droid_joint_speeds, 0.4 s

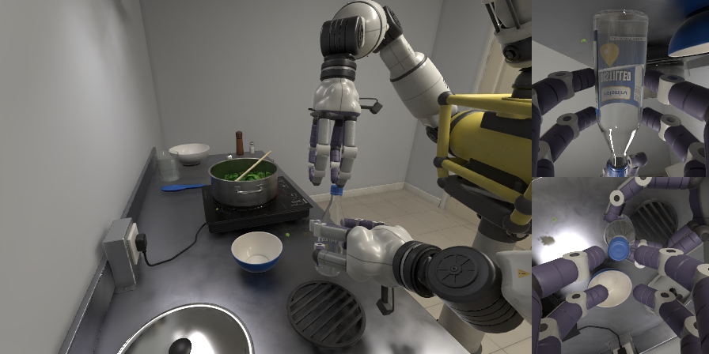R joints 139 2 -120 83 -34 63 153, 648 136 282, 8 24 -97, 6 97 25, 37, tips 29 -32 233, 29 30 233, -29 30 233, -29 -31 233. L joints -41 126 22 125 43 22 -51, 630 185 135, 31 -88 -36, 95 27 15, 57, tips 30 40 234, 29 -42 234, -29 -42 234, -29 40 234. Torso joints 591. Camera 803 741 526, 0 -93 -37, -100 0 -1

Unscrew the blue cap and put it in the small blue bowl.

[0.00, -0.03, -0.07, 0.05, 0.02, -0.10, 0.21, 0.77, 0.000, 0.000, 0.000, 0.000, 0.003, 0.000, 0.000, 0.003, 0.000, 0.000, -0.003, 0.000, 0.00, 0.00, 0.00, 0.00, 0.00, 0.00, 0.00, 0.79, 0.000, 0.000, 0.000, 0.000, 0.000, 0.000, 0.000, 0.000, 0.000, 0.000, 0.000, 0.000, 0.000]
